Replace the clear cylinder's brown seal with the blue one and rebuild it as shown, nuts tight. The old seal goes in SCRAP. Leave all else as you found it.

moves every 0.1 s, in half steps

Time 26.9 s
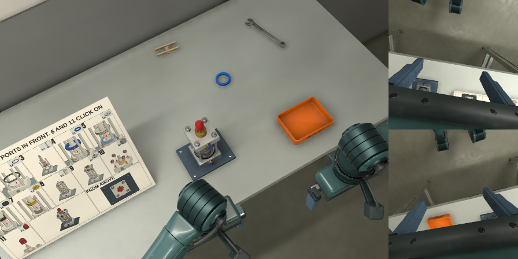C561 R553699316501600500410501456110e615678339 L489699295500600500410500456110e445678244

hold
R500494500 L500496500
R500482500e500482500 L500482500e500482500
R500466500e500464500 L500466500e500464500
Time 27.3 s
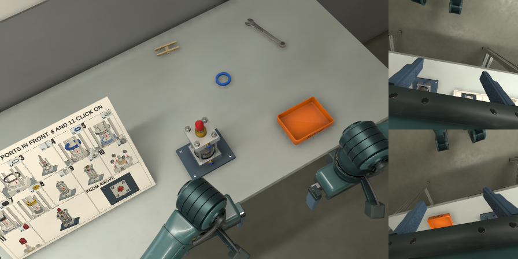C561 R553696316501600500410501456110e615677339 L488696295500600500410500456110e445676244

R500452500e500452500 L500452500e500452500
R500444500e497450499 L500444500e503450501
R500448500e497452499 L500446500e503452501
R500454500e500456500 L502454499e500456500
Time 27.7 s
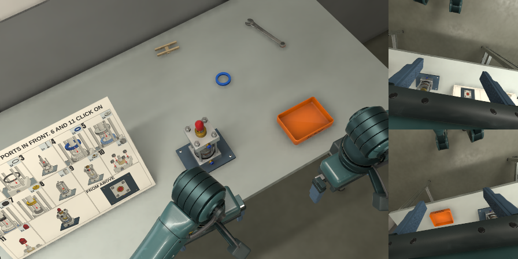C561 R553687316501600500410501456110e615666339 L489686295500600500410500456110e445666244

R500458500e500458500 L500458500e500458500
R500460500e500458500 L500460500e500460500
R500466500e503462501 L500466500e497462499
R500478500e503470503 L500478500e497470497
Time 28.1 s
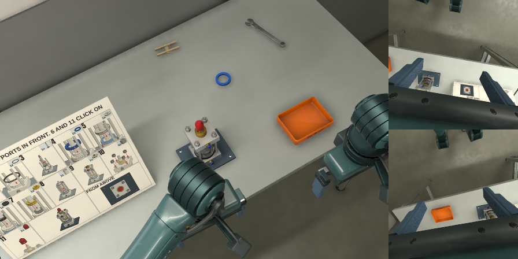C561 R553678316501600500410501456110e615658339 L489677295500600500410500456110e445657244

hold
hold
hold
hold
hold
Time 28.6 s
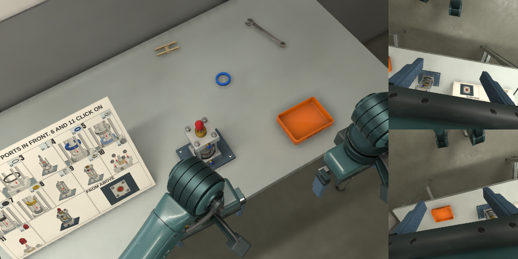C561 R553678316501600500410501456110e615656339 L489677295500600500410500456110e445656244

B503501500
B513506502
B527512503
B541517505
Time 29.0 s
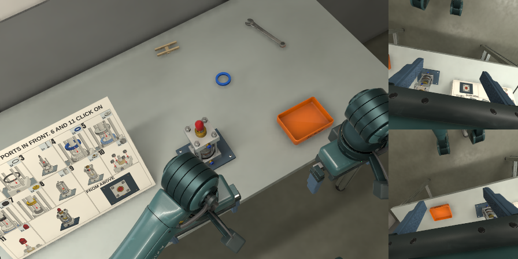C561 R549677319500600500410501456110e611656343 L485677298500600501410500456110e440656247

B551521506
B555523507
B555524506
B549521506
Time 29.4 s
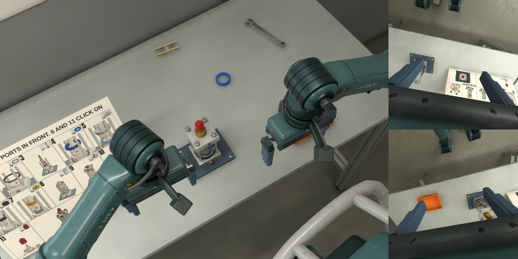C561 R529678335501600500411501454110e591656359 L465677313500600500411500454110e422656260

B540518505
B527512503
B513505501
hold
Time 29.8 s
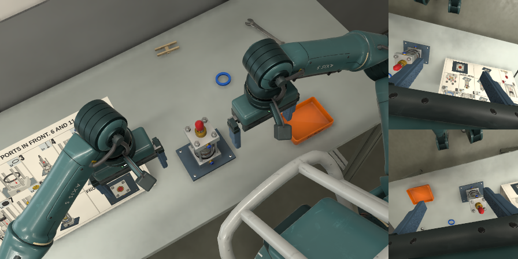C561 R517678344501600500412501453110e579656369 L453677321501600500412501453110e411656268

hold
hold
hold
hold
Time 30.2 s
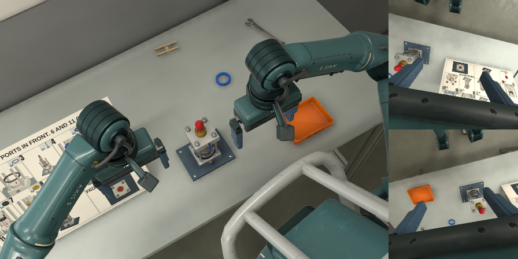C561 R518677343501600500412501453110e579656368 L454677320500600500412500453110e412656267

hold
R479516513500524500460e504480492 L497514505509474489460e489504472
R453534530500552500460e503460484 L495528512519444475460
R432548545500576500460e491452480 L493538517525420460460
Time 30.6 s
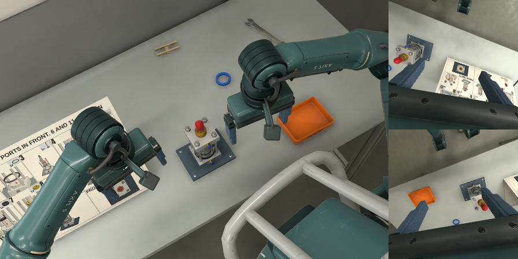C561 R513681346501600500405501469099e580652367 L454680321508599507422510438100e409657262

R423556554501590502460e469474487 L492544521526408450460
R418562560501596502460e450498495 L492546521520404439460
R416564558501596502460e439512499 L492544521514406433460
R415562556501598502462e434514496 L492542521507410424460
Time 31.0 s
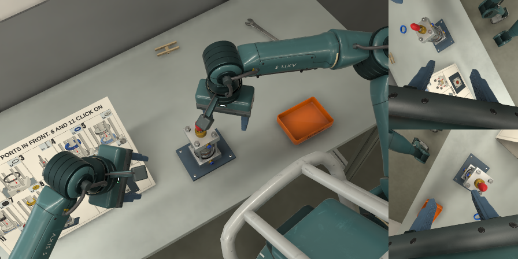C561 R497693357501600500406501534063e570650365 L452689326533588535488541410064e403669244

R419560555501594502500 L490542522501416418464
R431552547501580502500 L490542520497424411500
R446540536501562502500 L489538518492432408500
R471522520501536502500 L490530514491446419500
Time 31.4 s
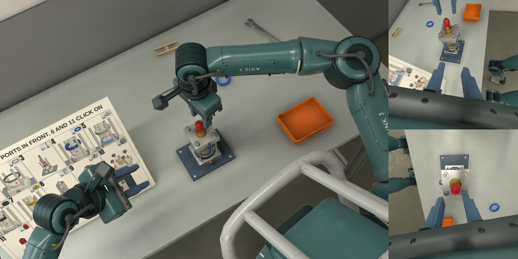C561 R483703367500600500439501580034e558654363 L450697330554561558558522422029e404679226

L493522511493464437500
L495514506495482466500
L499506503498494488500
hold
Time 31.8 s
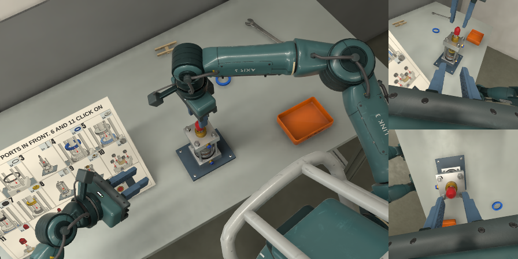C561 R482704368500600500444500583034e556654363 L449701331559547566574500433028e405682221

hold
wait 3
L502498499
hold
hold
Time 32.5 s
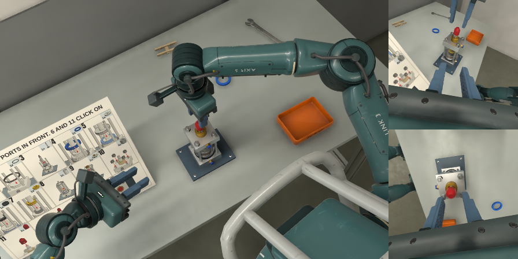C561 R482704368500600500444500583034e556654363 L449700331559547565574500433028e405682221

hold
R501510496
R501520491
R502530493
R501532497
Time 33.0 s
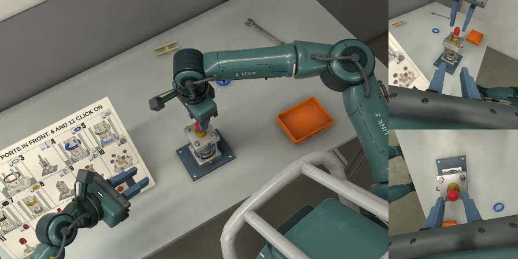C561 R482708367500600500444500583034e557655364 L449700331559547565574500433028e405682221

R500530500
R500524500
hold
R500504500
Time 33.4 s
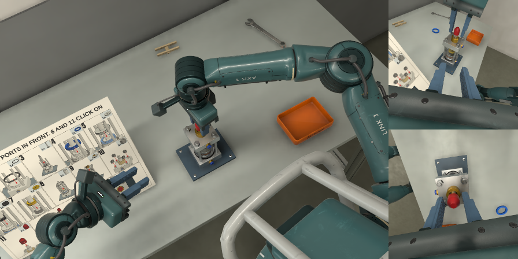C561 R482713367500600500444500583034e557658365 L449700331559547565574500433028e405682221

hold
hold
R500500500500500500466
hold
hold
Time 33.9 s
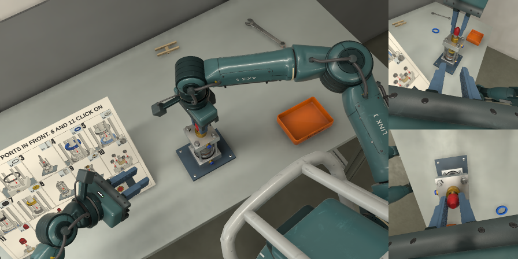C561 R482713367500600500444500583022e557658365 L449700331559547565574500433028e405682221

hold
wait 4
R500490500
R500478500
R500464500
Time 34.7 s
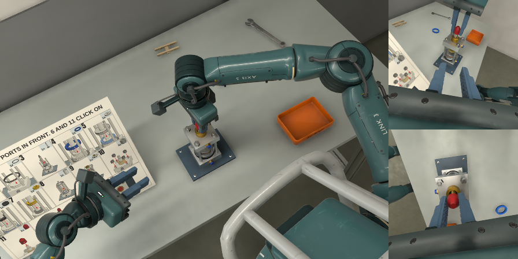C561 R482711367500600500444500583021e557657365 L449700331559547565574500433028e405682221

R499458498
R499452498
R503454503500504500500
R528474521502520499500
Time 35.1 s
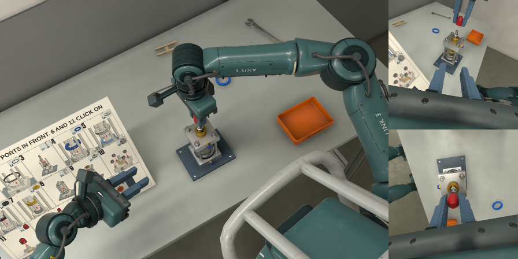C561 R482702367500600500445500583021e557653363 L449700331559547565574500433028e405682221

R551512542499540498500
R566546557497554499500e563510520
R571564557498560501500
R569574553500560500500
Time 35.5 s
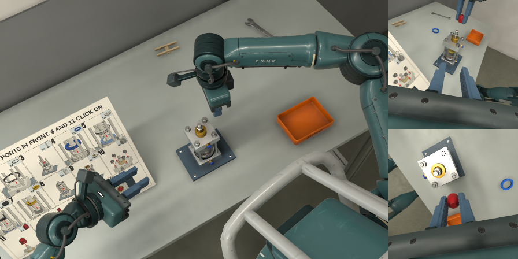C561 R494709377500600500476500597021e568655367 L449700331559547565574500433028e405682221

R568576554500558500500
R565578553500558500500
R565580553500558500500
R562580550500558500500
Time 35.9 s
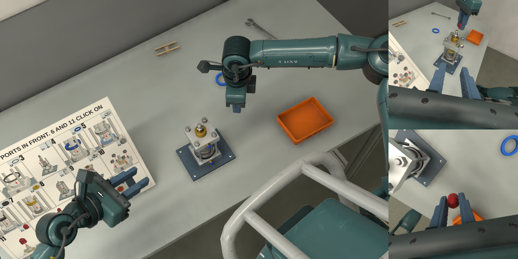C561 R506723386500600500513500599021e580662370 L449700331559547565574500433028e405682221

R562582550499560498500
R562584550500560500500
R559584548500558500500
R548578539500550500500
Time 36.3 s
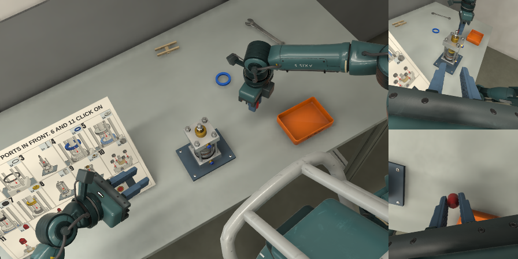C561 R521743398500600499558501581021e589670371 L449700331559547565574500433028e405682221

R534568529502540499500e511526503
R520554517502524499500e503516501
R506536506
R500520500500502500500
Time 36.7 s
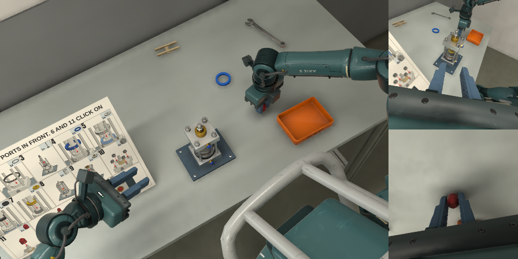C561 R526754402500600500573500569021e589674372 L449701331559547565574500433028e405682221

hold
hold
hold
R500500500
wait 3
R500500500500500500514
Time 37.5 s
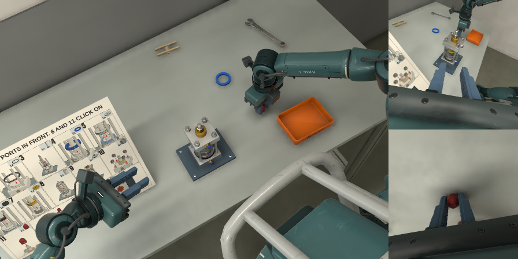C561 R526755402500600500573500568021e589674372 L449700331559547565574500433028e405682221

R500500500500500500506
hold
hold
hold
hold
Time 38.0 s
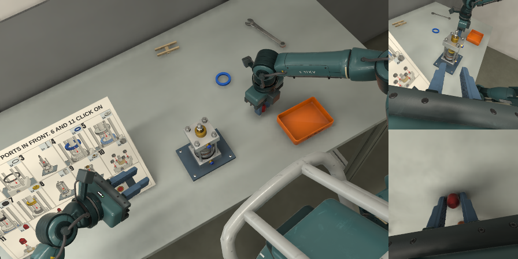C561 R526755402500600500573500568027e589674372 L449700331559547565574500433028e405682221

R500476500
R499450496
R489426485500504500500
R476418472500510500500
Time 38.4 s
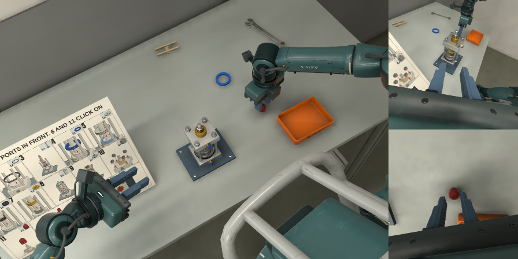C561 R525746400500600500574500568027e591670371 L449700331559547565574500433028e405682221

R459416456500512500500
R446422444498512501500
R438430436498512501500
R434438431500514500500e453458492
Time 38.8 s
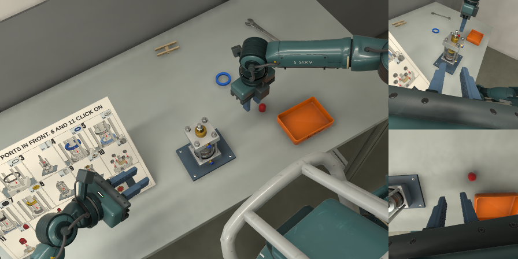C561 R515730390500600500579500561027e586662370 L449700331559547565574500433028e405682221

R432444425499514498500e446456488
R430448426500512500500
R428454424498512501500
R430462424498512501500
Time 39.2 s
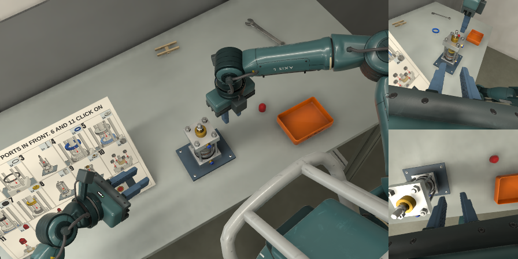C561 R502720376500600500584500554027e574654367 L449700331559547565574500433028e405682221

R440478435498512501500
R455492451500508500500
R477498474500504500500
R493500492
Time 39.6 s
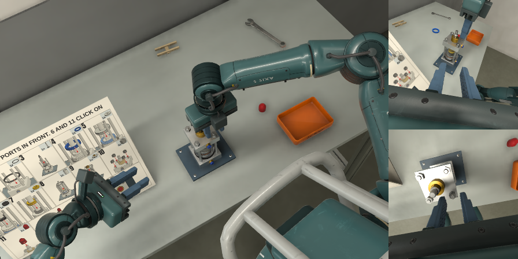C561 R491715364501600500588500548027e565652365 L449700331559547565574500433028e405682221

hold
hold
hold
R500502500500500500491
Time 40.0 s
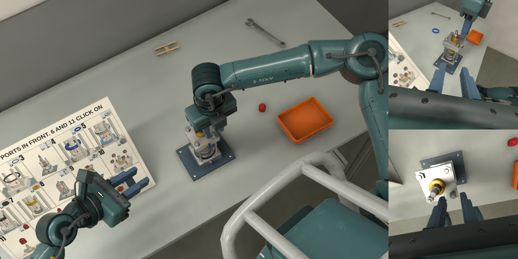C561 R491716364500600500588500548027e565652365 L449700331559547565574500433028e405682221

R500506500
R500520500
R500530500
R500524500
